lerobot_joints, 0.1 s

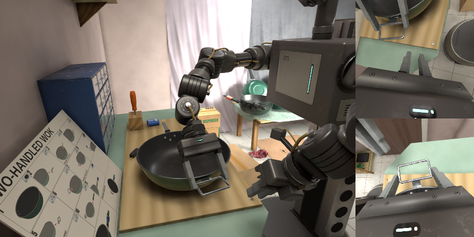R joints 94 -17 -110 52 -32 32 -102, 547 258 102, -13 66 -74, 98 19 0, 85. L joints 114 77 -122 125 -43 7 -135, 453 337 106, 32 -52 -79, -94 -4 -35, 20. Torso joints 598. Base. Camera 701 727 475, -15 -92 -36, -98 18 -5
{"right_j1.pos": 94.1, "right_j2.pos": -17.1, "right_j3.pos": -110.0, "right_j4.pos": 51.9, "right_j5.pos": -32.1, "right_j6.pos": 32.2, "right_j7.pos": -101.9, "right_grip.pos": 77, "left_j1.pos": 114.3, "left_j2.pos": 77.3, "left_j3.pos": -122.0, "left_j4.pos": 125.2, "left_j5.pos": -43.5, "left_j6.pos": 7.2, "left_j7.pos": -135.1, "left_grip.pos": 18, "t1.pos": 597.5, "forward.pos": 0.0, "left.pos": 0.0, "turn_left.pos": 0.0}

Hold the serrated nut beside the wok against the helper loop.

{"right_j1.pos": 94.2, "right_j2.pos": -17.1, "right_j3.pos": -110.0, "right_j4.pos": 52.1, "right_j5.pos": -32.1, "right_j6.pos": 32.2, "right_j7.pos": -101.9, "right_grip.pos": 68, "left_j1.pos": 116.2, "left_j2.pos": 73.6, "left_j3.pos": -121.4, "left_j4.pos": 131.2, "left_j5.pos": -50.3, "left_j6.pos": -1.4, "left_j7.pos": -131.5, "left_grip.pos": 18, "t1.pos": 597.6, "forward.pos": 0.0, "left.pos": 0.0, "turn_left.pos": 0.0}
